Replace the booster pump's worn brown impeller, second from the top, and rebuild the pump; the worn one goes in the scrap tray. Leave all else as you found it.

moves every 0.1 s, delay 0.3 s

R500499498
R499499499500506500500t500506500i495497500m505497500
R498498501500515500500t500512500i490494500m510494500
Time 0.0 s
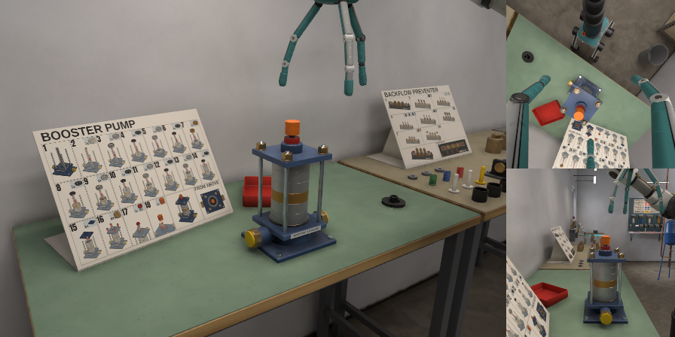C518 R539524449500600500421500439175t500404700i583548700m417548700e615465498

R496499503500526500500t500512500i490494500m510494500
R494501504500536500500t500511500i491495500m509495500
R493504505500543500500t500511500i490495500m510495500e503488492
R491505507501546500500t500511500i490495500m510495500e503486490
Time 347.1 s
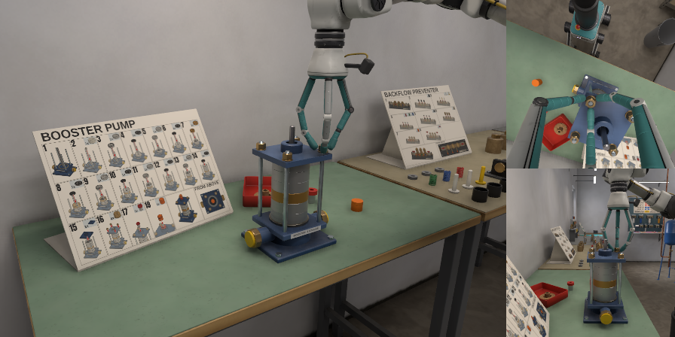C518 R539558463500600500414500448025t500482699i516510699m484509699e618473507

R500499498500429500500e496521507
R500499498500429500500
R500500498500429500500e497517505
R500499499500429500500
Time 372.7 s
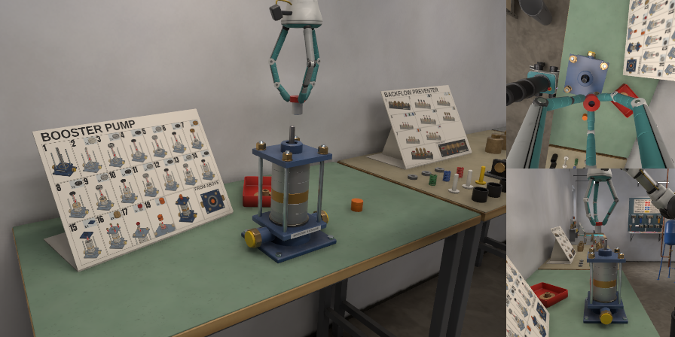C518 R526534474500600500473500596028t500482699i518511700m482511699e616455489

hold
hold
hold
hold
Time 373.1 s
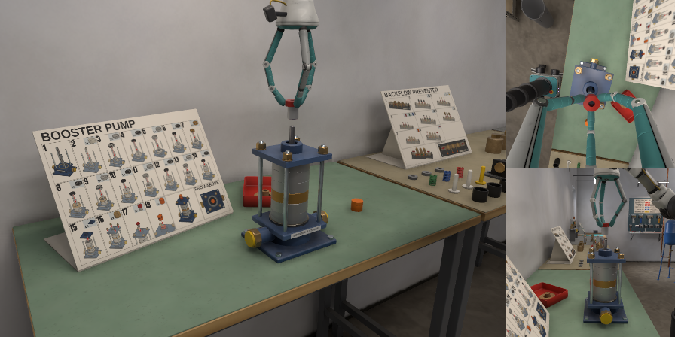C518 R523535466500600500473500596028t500482699i518511700m482511699e613456486

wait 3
R500500499
hold
Ri482490493
hold
hold
R501501498i484489494m514491495
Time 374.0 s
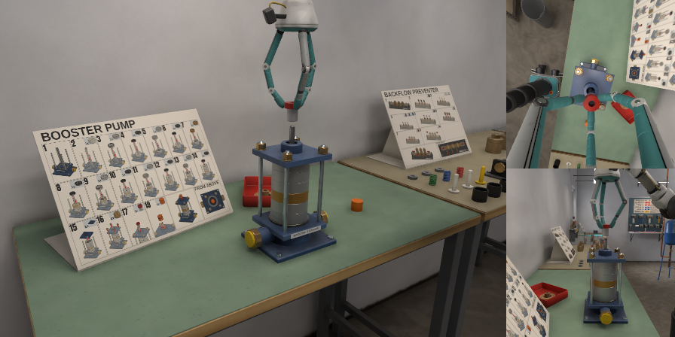C518 R523536466500600500473500596028t500482699i518511700m482511699e612456486

R501504497
R501507497
R501508497
R501509498
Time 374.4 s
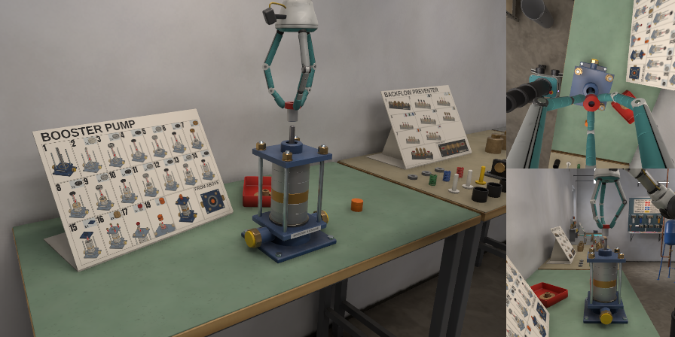C518 R523536466500600500473500596028t500482699i518512699m482511699e612456486

R500509499
R500512499
R500515498
R500519498
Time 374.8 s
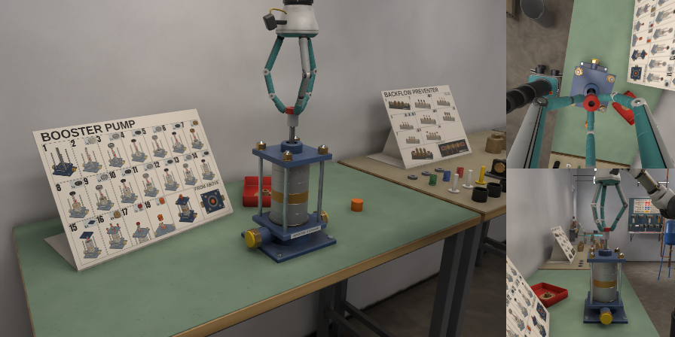C518 R523539466500600500473500596028t500482699i518511699m482511699e612457487

R500523498
R500524499
R501524499
R501519498t500508498i489493497m509495497
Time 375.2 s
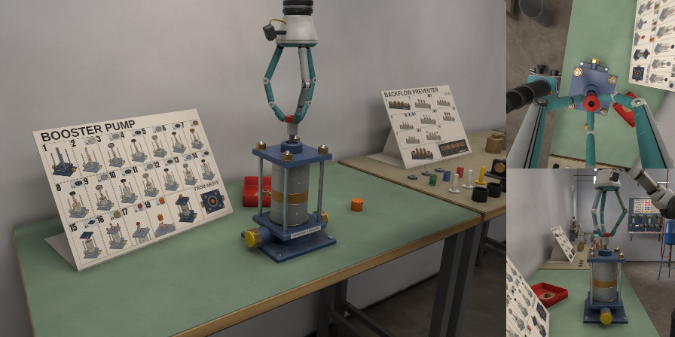C518 R523544466500600500473500596028t500482699i518511699m482511699e612458488

R500514498
R500509498
Ri489492496
hold
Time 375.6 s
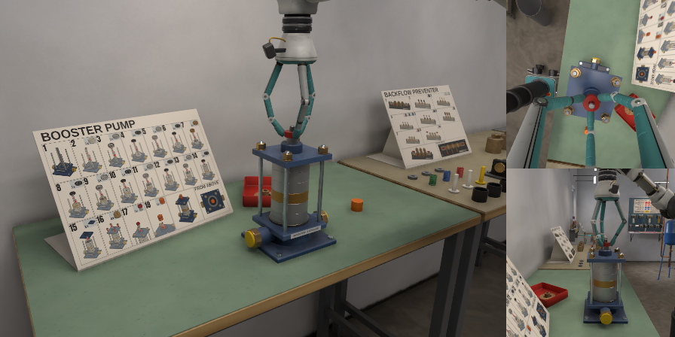C518 R523552466500600500473500596028t500481699i518511699m482511699e610461490

Rt500509498i488492496m510494497
hold
hold
Rt500504499i494496499m505497499
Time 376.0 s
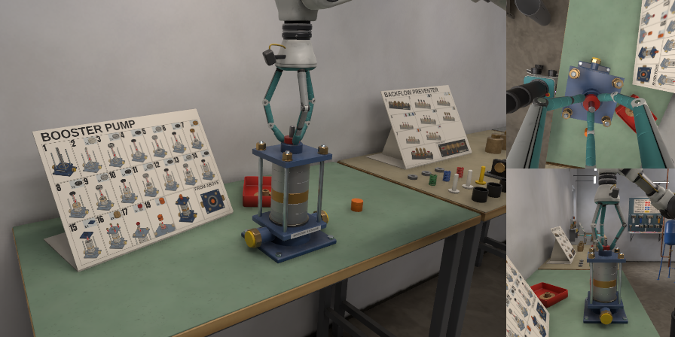C518 R523555466500600500473500596028t500481699i518512699m482511699e610462490

Rt500500499i500499500m501500500
Rt500499500i501500500m499501500
Rt500498500i502501500m499501500
Rt500498500i502501500m498501500
R500500499t500497500i503502500m498501500
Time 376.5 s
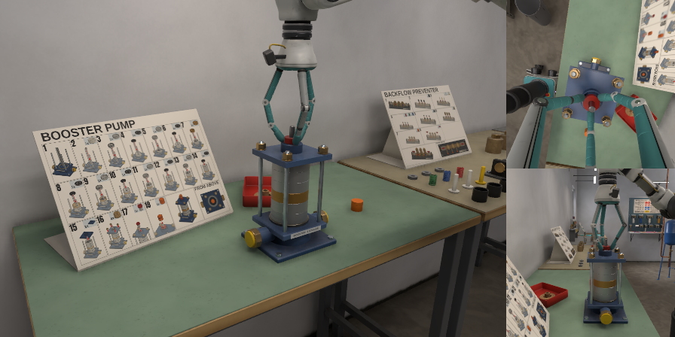C518 R523555466500600500473500596030t500480699i519512700m481511699e610462490

Rt500496500m497501500
Rt500496500i502500500m498501500
hold
hold
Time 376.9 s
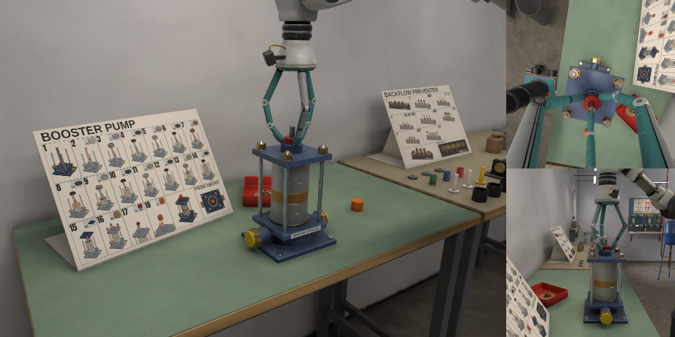C518 R523555466500600500473500596036t500477699i522514700m479513699e610462490

R500495498
R500489498
R500480498t500497500i503502500m497501500
R500472499
R502469500i502501500e505491496
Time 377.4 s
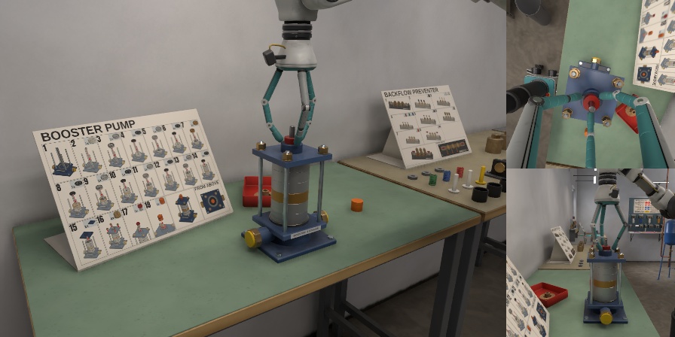C518 R523554466500600500473500596040t500474699i523513700m477513700e610462490

R505471503500500499500e507491498
R511479508e511492504
R517490514e516494512
R524501521e522496519
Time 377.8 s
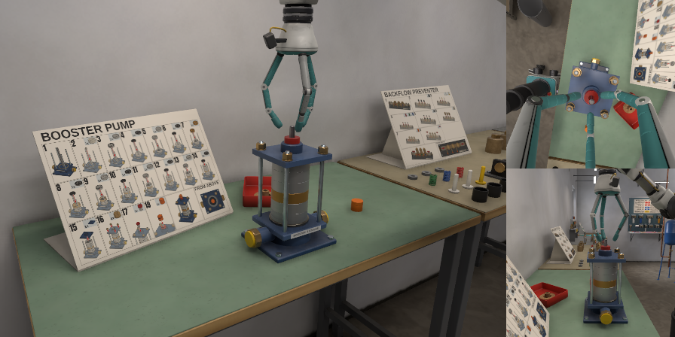C518 R523546466500600500473500596046t500471699i525515700m475514700e611460489

R530509527e527497525
R536517532e532499529
R540524535
R543530537
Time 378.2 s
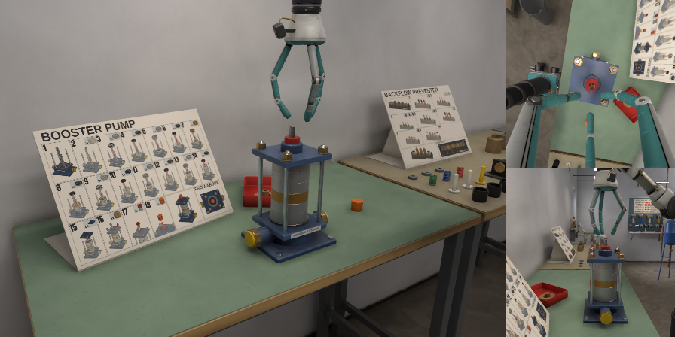C518 R529543471500600500473500596046t500471699i525515700m474514700e616457492

R543534537
R542537536e534510529
R540539534e532511526
R538541533e530513525
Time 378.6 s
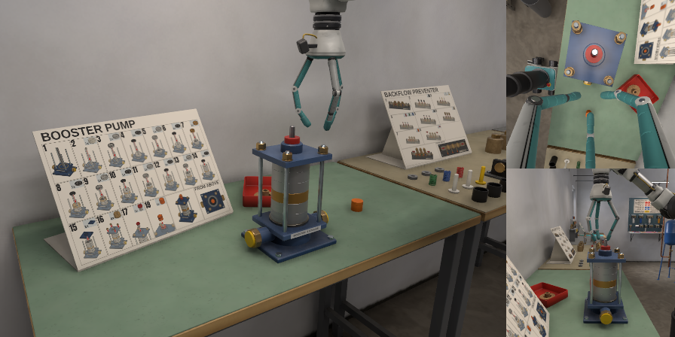C518 R543551484500600500473500596046t500471699i525515700m474514700e628457502

R537543532e527517525
R535546531e525519524
R533549529e522521522
R530552526e518522520
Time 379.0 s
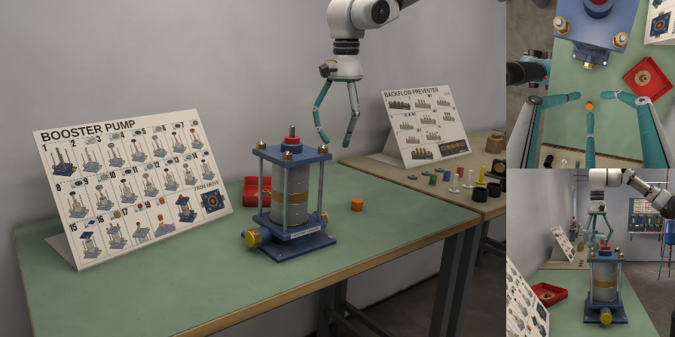C518 R556565496500600500473500596046t500471699i525515700m474514700e640460512

R527554523
R523553519e510531520
R518551514e509539522
R512545509e507542521
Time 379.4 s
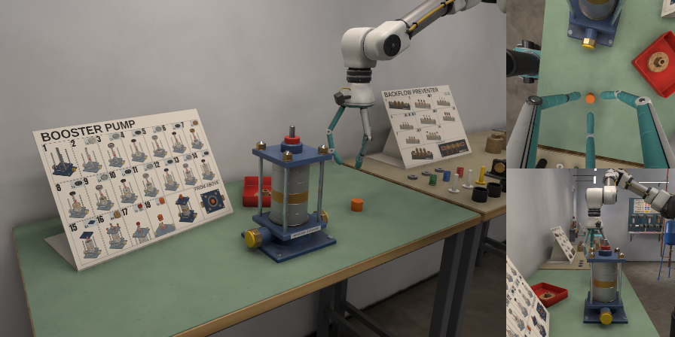C518 R567582506500600500473500596046t500471699i525515700m474514700e647467519

R507538504e505540518
R503527501e504531513
Re503520508
R500505499
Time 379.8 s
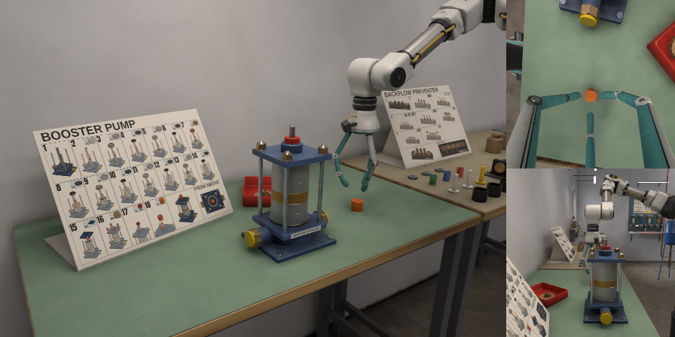C518 R573599511501600500473501596046t500471699i525515700m474514700e651478526

hold
hold
hold
R500504499
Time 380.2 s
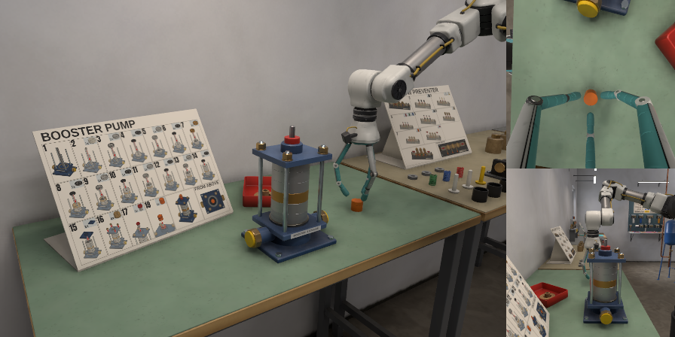C518 R574604512501600500473500596046t500471699i525515700m474514700e651486529

R501510499
R501516499
R500518499
R500516498
R499513498501500501500e500515504
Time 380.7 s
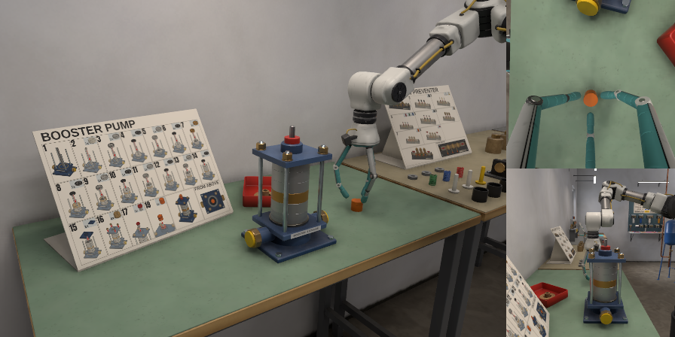C518 R574607512501600500473500596046t500471699i525515700m474514700e651487530

R500508498e503512504
R500503499
R500500499
Rt500502500i497498500m503499500
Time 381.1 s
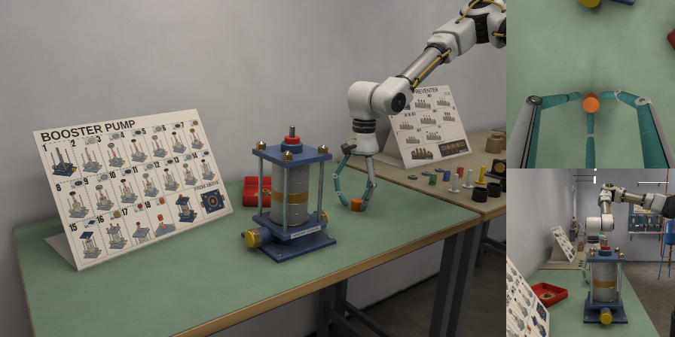C518 R574612512500600500473500596046t500471699i525515700m474514700e650491530

Rt500504500i495497500m505498500
Rt500504500
Rt500504500i495497500m504497500
Rt500504500i495497500m504497500
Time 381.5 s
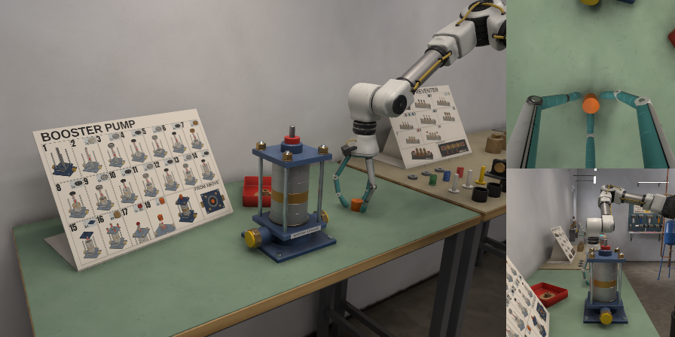C518 R574613512500600501473499596043t500472699i524514700m476514700e650493531

Rt500504500m504497500
Rt500504500i495497500m505498500
Rt500499500i499499500m501500500
Rt500505498i492495497m508496497
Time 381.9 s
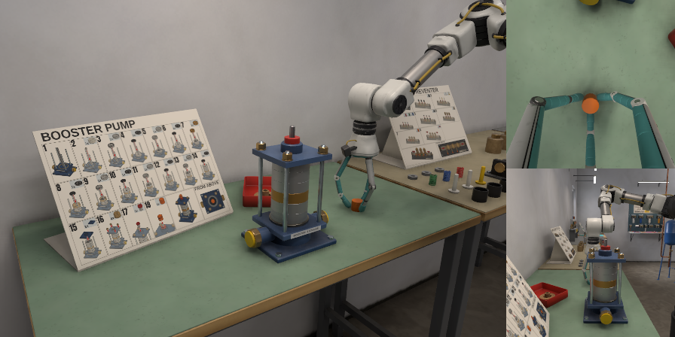C518 R574613512500600501473499596030t500478699i518510700m481510700e650493531

Rt500511496i485491494m515491494
Rt500516495i480489492m519489492
hold
Rt500514496
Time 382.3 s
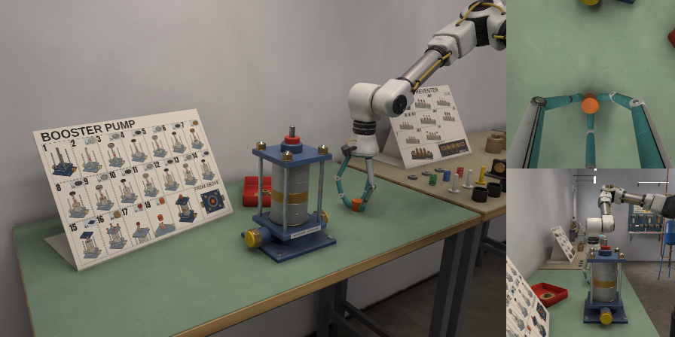C518 R574613512500600501473499596027t500479699i517509700m483510699e650493531

Rm518489493
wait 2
R500492499
R500484499
R499473498
R497465495
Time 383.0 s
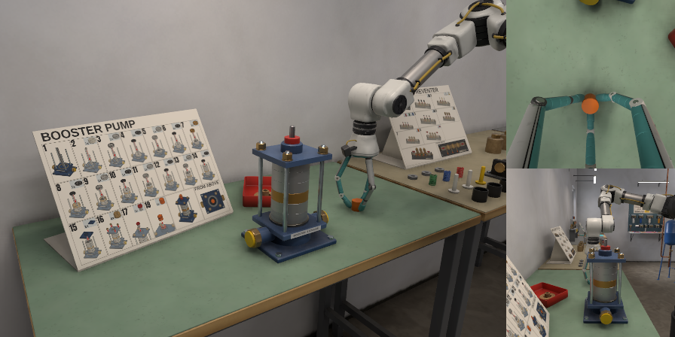C518 R574613512500600501473499596026t500480698i516509699m483509699e650493531

R493455492
R488448488e500473491
R482443483e495470488
R478442479e489471486
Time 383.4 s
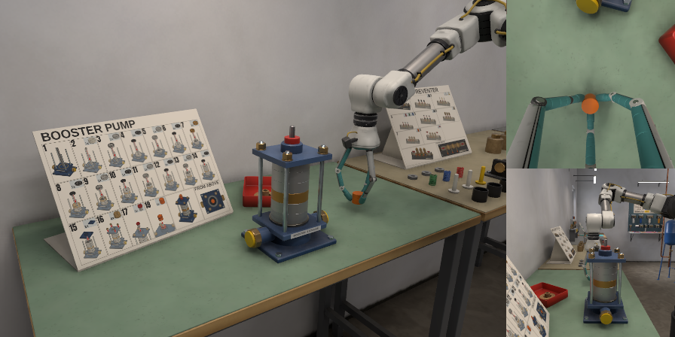C518 R574606512500600501473499596026t500480698i516509699m483509699e652489530

R474443475e484473484
R471444472e481475483
R468446470e477477481
R467448468e475479480
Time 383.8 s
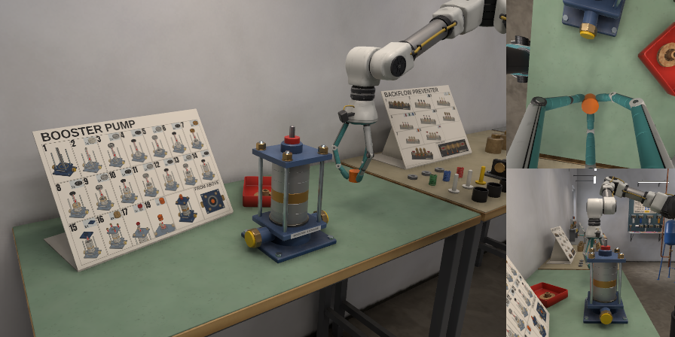C518 R569588507499600501474499596026t500480698i516509699m483509699e651479527

R465451467e472481478
R464453466e470483477
R462455465e468485475
R461456464e468486473
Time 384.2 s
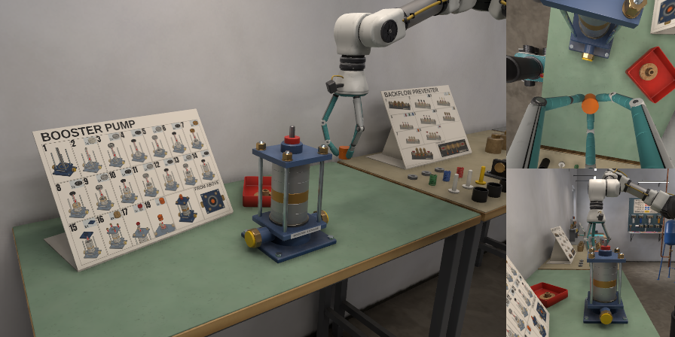C518 R558570498500600501473499596026t500480698i516509699m483509699e643471520

R460459463e465488470
R460461462e464490468
R460466463e464494468
R463471464e465497469
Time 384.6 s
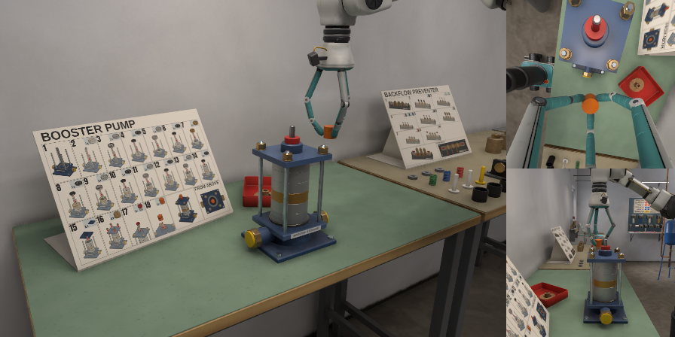C518 R546554487500600501474499596026t500480698i516509699m483509699e632465511

R467479468e469500472
R472486473e473503476
R478497479e479505482
R484505485e484507488
